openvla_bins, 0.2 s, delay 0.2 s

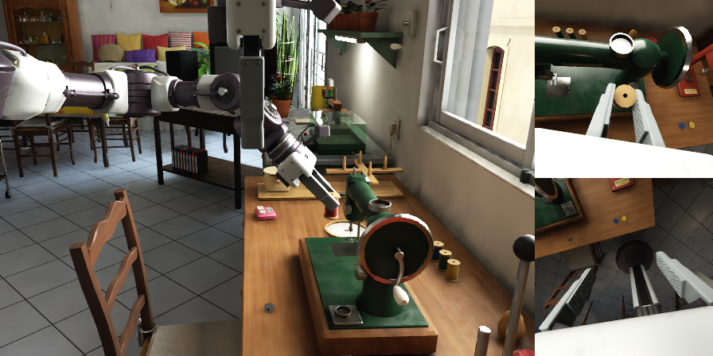R -18 -60 540, 0 95 31, 4 31 -95, 104. L 138 54 935, 69 72 9, -20 31 -93, 27. Camera 594, 0 -95 -31

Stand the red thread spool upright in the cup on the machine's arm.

128 128 128 128 128 128 255 135 117 129 128 137 131 39
